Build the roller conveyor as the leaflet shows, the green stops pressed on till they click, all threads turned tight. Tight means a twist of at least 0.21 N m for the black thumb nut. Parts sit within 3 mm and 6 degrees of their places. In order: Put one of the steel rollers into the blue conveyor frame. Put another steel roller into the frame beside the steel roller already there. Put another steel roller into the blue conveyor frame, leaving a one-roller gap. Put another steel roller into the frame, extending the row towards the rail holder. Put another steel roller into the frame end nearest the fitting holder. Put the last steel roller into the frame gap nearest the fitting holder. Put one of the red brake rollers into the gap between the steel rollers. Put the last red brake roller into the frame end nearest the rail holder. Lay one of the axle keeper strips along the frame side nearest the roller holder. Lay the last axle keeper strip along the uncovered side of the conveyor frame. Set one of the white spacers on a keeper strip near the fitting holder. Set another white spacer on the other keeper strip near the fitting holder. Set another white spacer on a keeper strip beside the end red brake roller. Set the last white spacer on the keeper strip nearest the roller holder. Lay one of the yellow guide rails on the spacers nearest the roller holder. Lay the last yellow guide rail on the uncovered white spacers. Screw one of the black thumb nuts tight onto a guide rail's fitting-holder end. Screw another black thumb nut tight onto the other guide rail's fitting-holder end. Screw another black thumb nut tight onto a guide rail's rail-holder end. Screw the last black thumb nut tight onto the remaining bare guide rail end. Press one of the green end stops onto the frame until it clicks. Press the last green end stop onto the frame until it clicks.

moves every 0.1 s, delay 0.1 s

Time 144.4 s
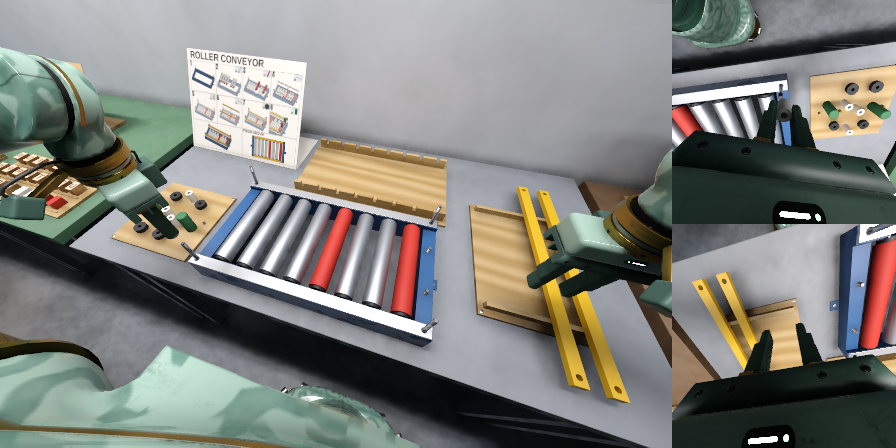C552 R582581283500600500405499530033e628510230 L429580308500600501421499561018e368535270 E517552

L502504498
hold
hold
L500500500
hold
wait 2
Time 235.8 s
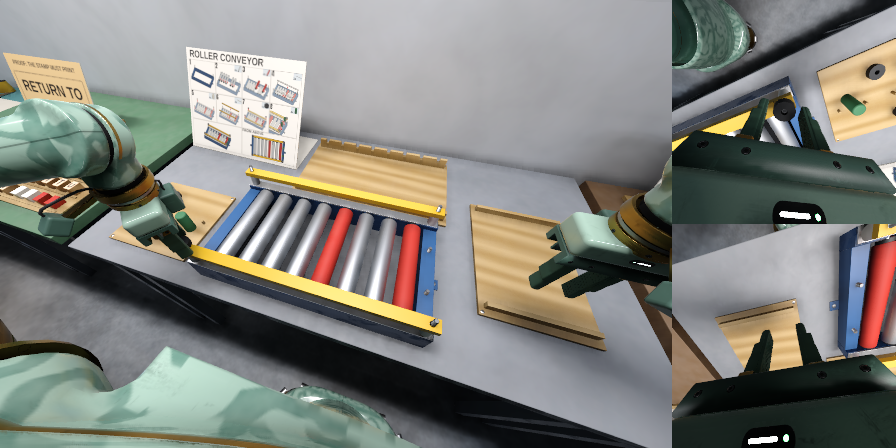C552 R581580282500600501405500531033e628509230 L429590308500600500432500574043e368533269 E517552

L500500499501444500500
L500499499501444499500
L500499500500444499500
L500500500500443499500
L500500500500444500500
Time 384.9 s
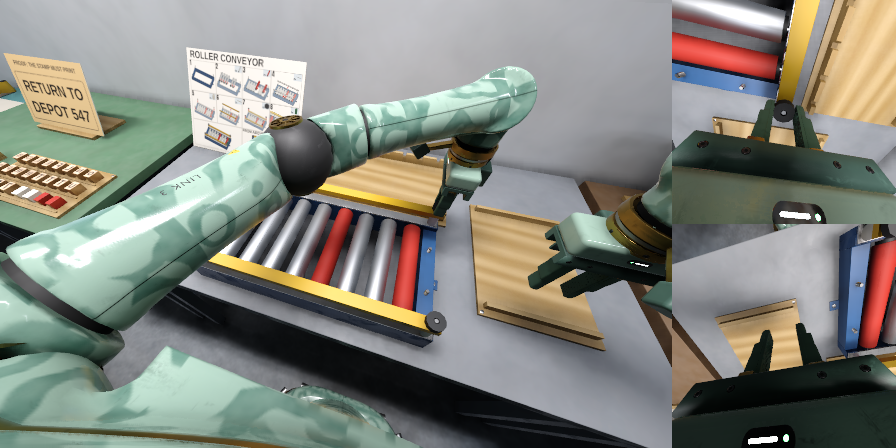C552 R581581282500600501405500531033e628509230 L558591331500600500536500593027e489542309 E517552

L501498498500545500500
L501498498500539500500
L501498498500527500500
L501498498500519500500
L501498497500518500500
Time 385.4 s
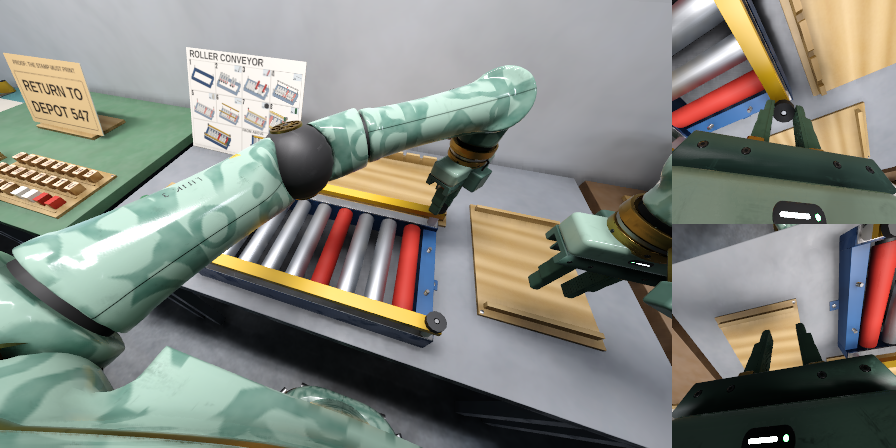C552 R581580282500600501405500531033e628509230 L558591331501600500584500554027e489543308 E517552

L501498497500519501500
L501498497500521501500
L501498497500534500500
L501498497500548500500
L500498497500554500500
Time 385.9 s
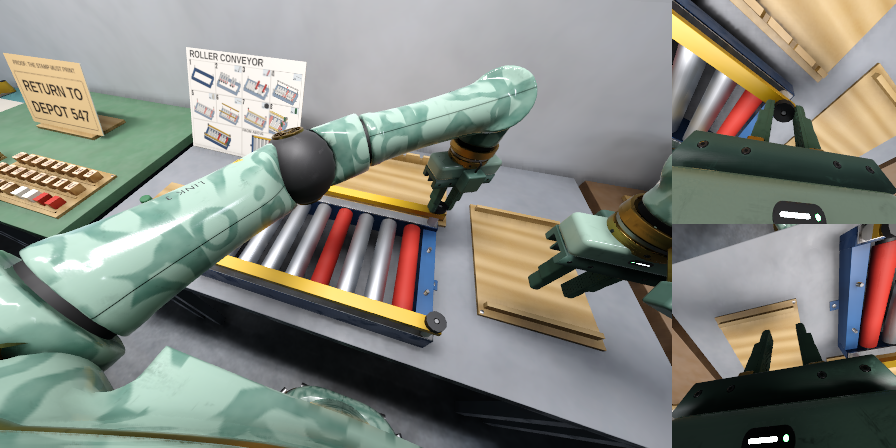C552 R581580282500600501405500531033e628509229 L558591331500600500600500506027e490545308 E517552

L500498497500553500500
L500498497500541501500
L500498498500526501500
L500498498500520500500
L500497498500519500500
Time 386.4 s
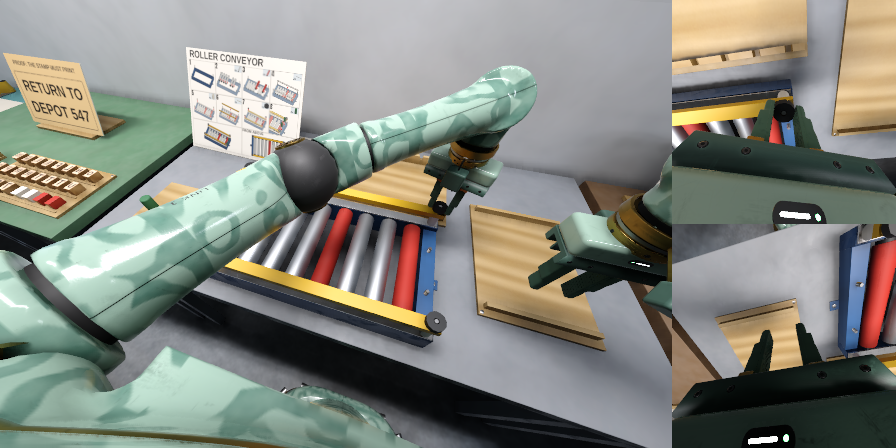C552 R581580282500600501405500531033e628509230 L558591331501600500577499436027e491547307 E517552

L500497498500519501500
L500497498500520501500
L499497498500533500500
L499497498500544500500
L499497498500531500500
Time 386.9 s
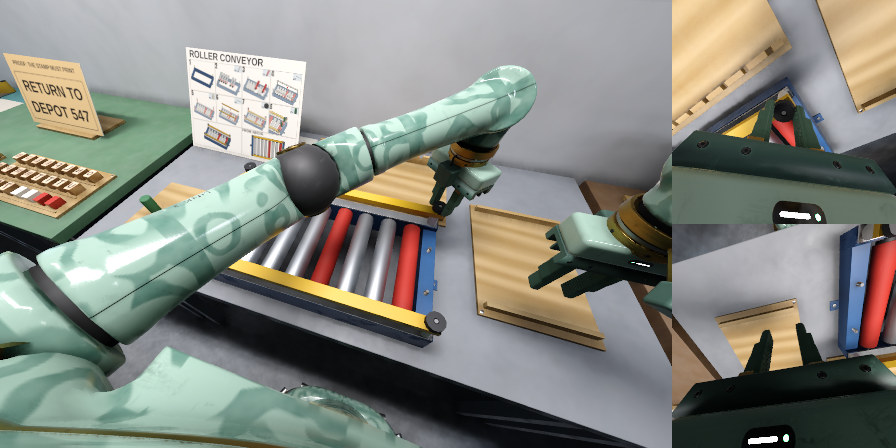C552 R581580282500600501405500531033e628509229 L558591331501600499528499404027e491549306 E517552

L499497498500511500500
hold
hold
L499499499500500500500
hold
hold
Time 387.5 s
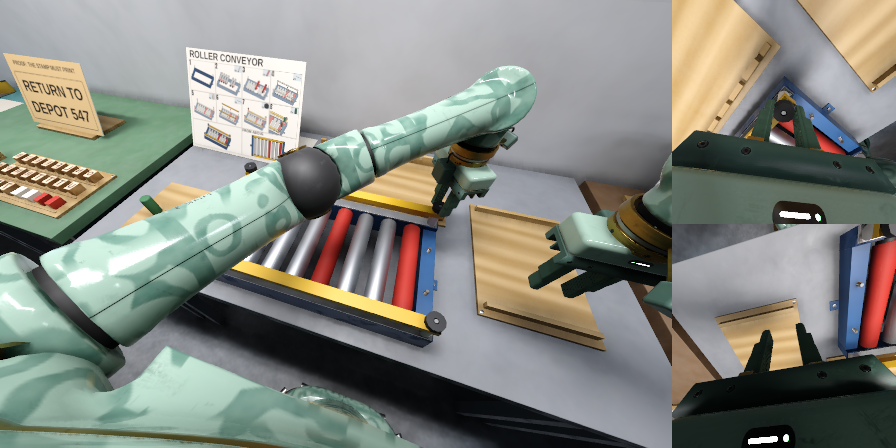C552 R581580282500600501405500531033e628509230 L558591331501600499517499402027e491549306 E517552

hold
L499499499500500500500
hold
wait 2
L499498499500474500516
L499497499500449500500
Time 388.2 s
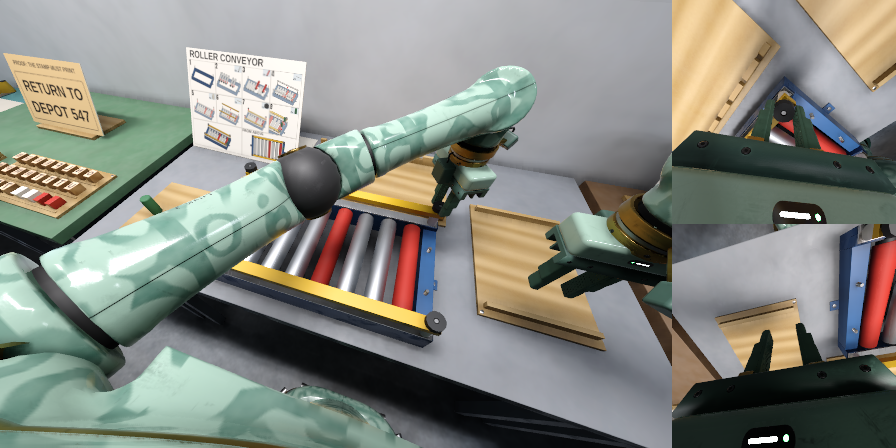C552 R581580282500600501405500531033e628509230 L558591331501600499517499401027e491550306 E517552

L499497499500440500500
L499499499500440500500
L500500499500441500500
L500500499500441500500
L499499500500441500500
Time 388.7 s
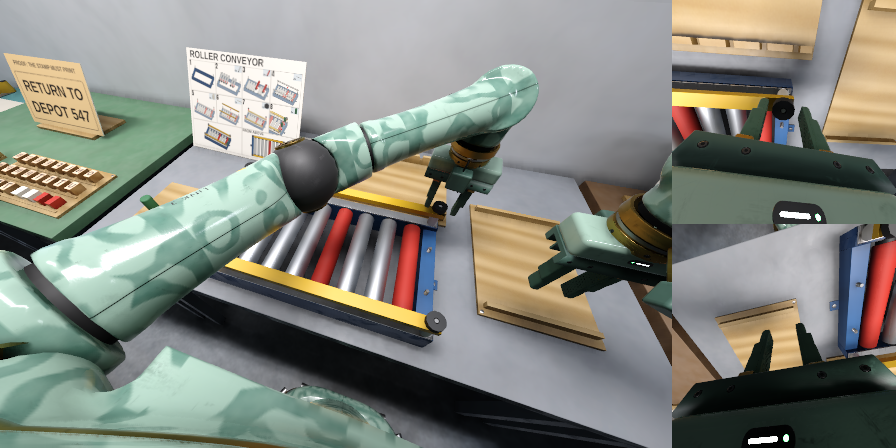C552 R581580282500600501405500531033e628509230 L558590331500600500594500465043e491547307 E517552

L499499500500440500500
L499500500500440500500
L500499499500441500500
L500499499500441499500
L499500499500442499500e497491504
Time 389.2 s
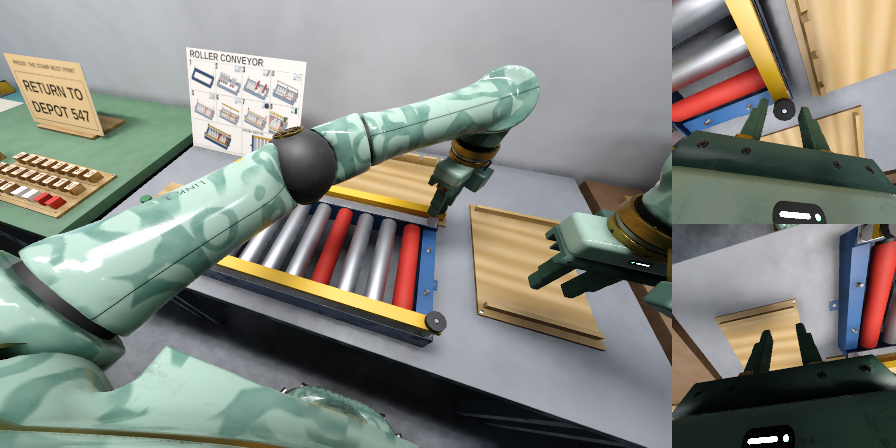C552 R581580282500600501405500531033e628509230 L558590331500600500564500577043e490544308 E517552

L499499500499441500500
L499499500499441500500
L500499499500441500500
L500500499500441500500
L500499499500441500500
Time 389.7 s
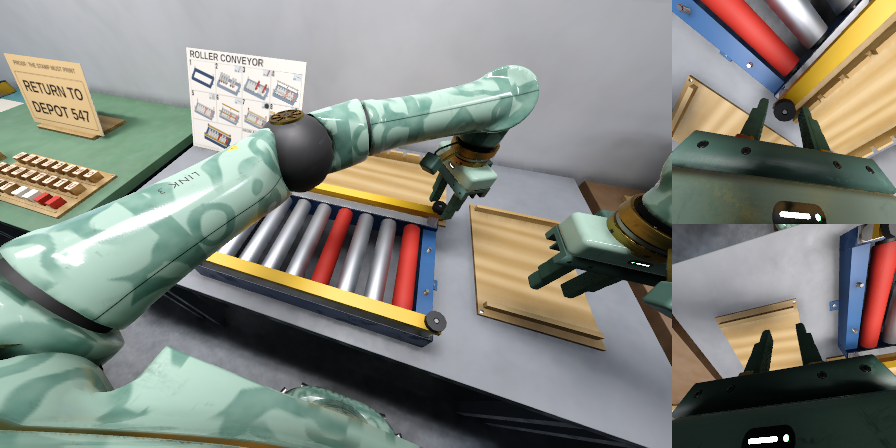C552 R581580282500600501405500531033e628509230 L558590331500600500469500595043e489540309 E517552

L499499499500442500500
L499499500500441500500
L499500500500441499500
L500500499500441499500
L500499499500442500500e501488499
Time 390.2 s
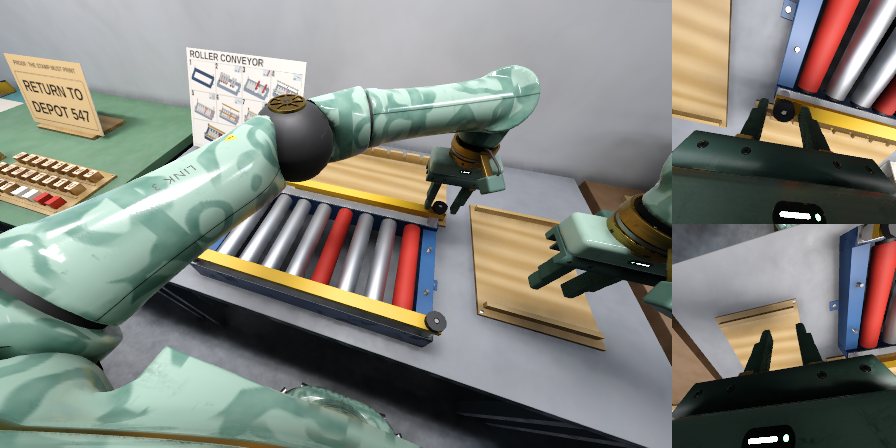C552 R581580282500600501405500531033e628509230 L558591331500600500401500513043e489536309 E517552

L500499500500441500500
L499499500500449500460
L499499499500489500460
L500499499500533500460
L499499498500553500490
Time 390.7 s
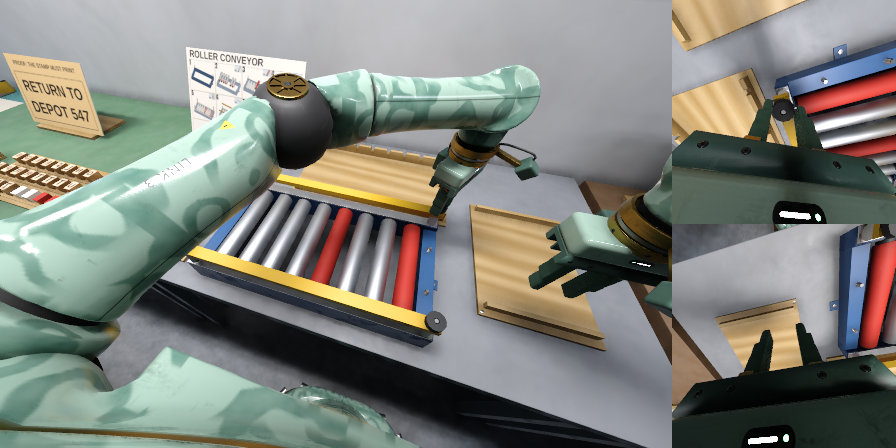C552 R581580282500600501405500531033e628509229 L558590331500600500417500444029e489532309 E517552

L499499499500557500490
L500499499499558500490
L500499499499556500500
L500499499500556500500e500505499
L500499499500556500500
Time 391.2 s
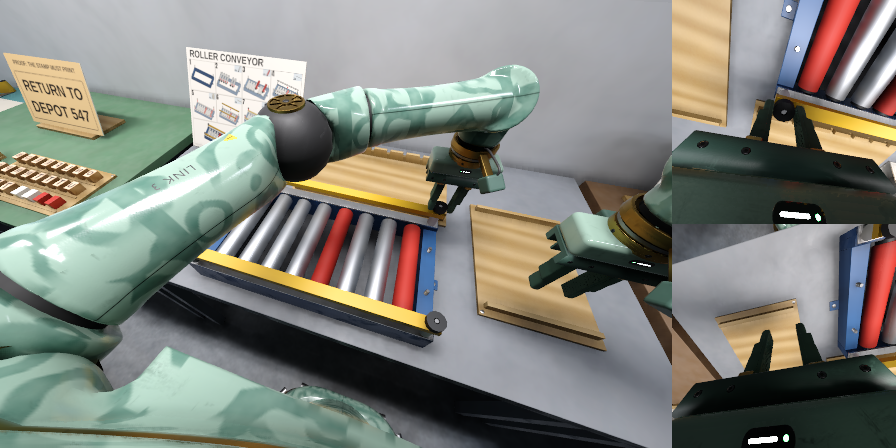C552 R581580282500600501405500531033e628509230 L558590331500600500406500534029e489537309 E517552

L500498499500555500500
L500498499500555500500
L500498499500556500500
L500498498500556500500
L500498498500556500500
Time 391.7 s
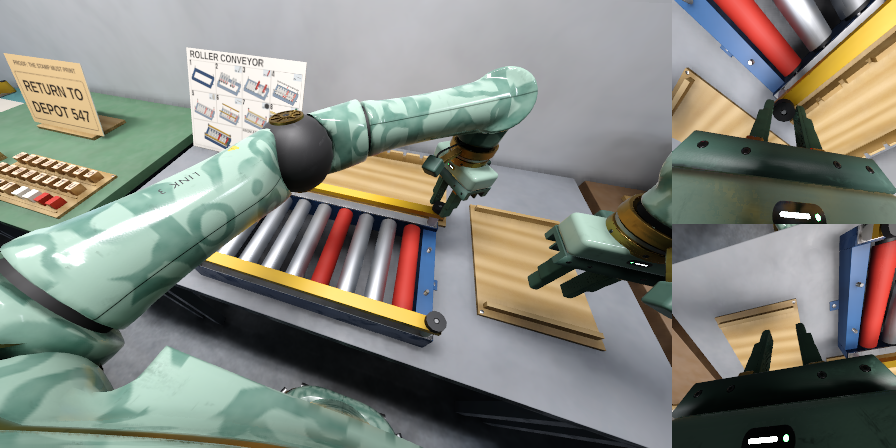C552 R581581282500600501405500531033e628509230 L558591331500600500494500600029e489542309 E517552

L500498498500556500500
L501498498500556500500
L501498498500556500500
L500498498500555500500
L500498498500556500500
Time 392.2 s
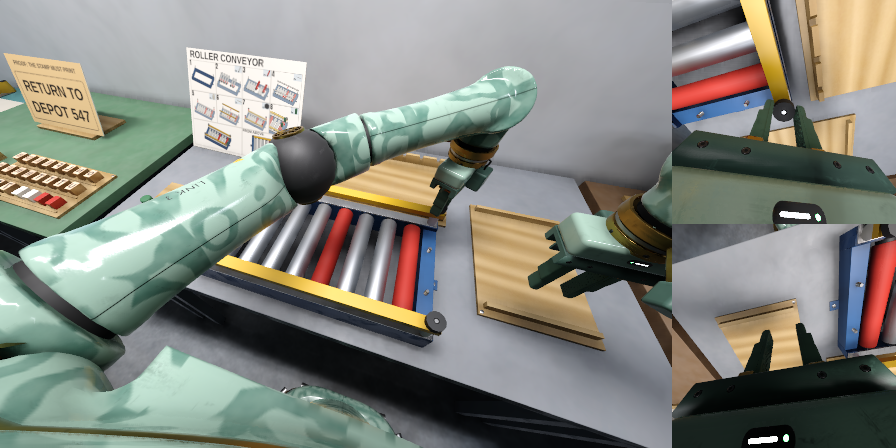C552 R581581282500600501405500531033e628509230 L558591331500600500584500554029e490546307 E517552

L500498498500555500500e501502499
L500497498500556500500
L500497498500556500500
L500497498500556500500
L500497498500556500500
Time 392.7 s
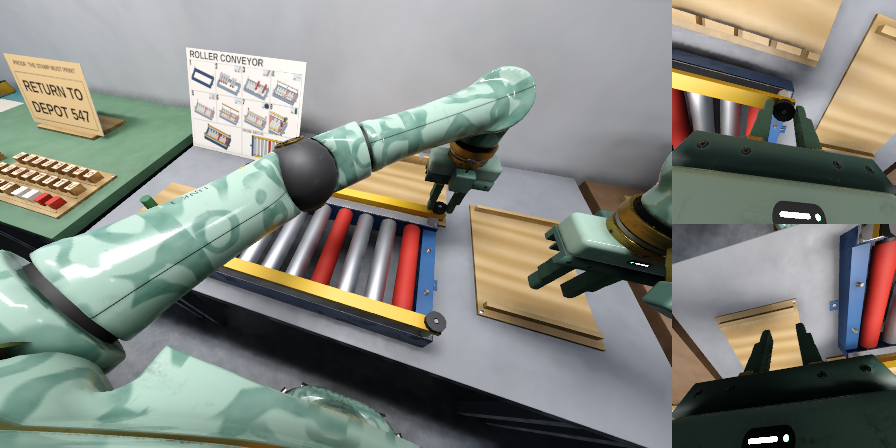C552 R581581282500600501405500531033e628509230 L558591331500600499589499454029e491548306 E517552

L500497498500553500500
L500497498501533500500
hold
L500497499500502500500
hold
